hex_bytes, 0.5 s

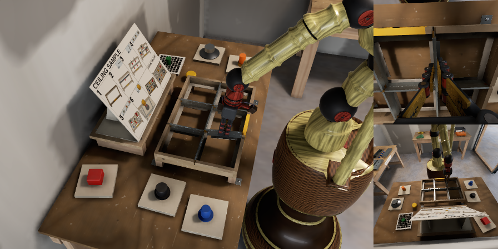R 126 1051 888, -11 99 2, -27 -1 -96, 4. Base. Camera 1978, -2 75 66, 100 2 0

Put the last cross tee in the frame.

82D7F88C28135EC7F6FFF800800800
